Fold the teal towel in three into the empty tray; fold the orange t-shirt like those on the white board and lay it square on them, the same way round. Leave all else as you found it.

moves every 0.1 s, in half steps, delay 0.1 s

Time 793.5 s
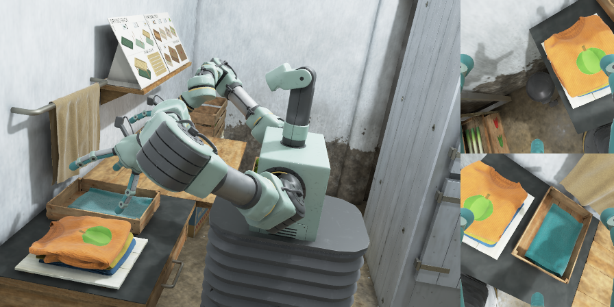C521 R449614563434575502507504600142t500418646i571541646m429541647e499569631 L438614486435575512514496599142t500582647i571459646m429459646e487564410

done
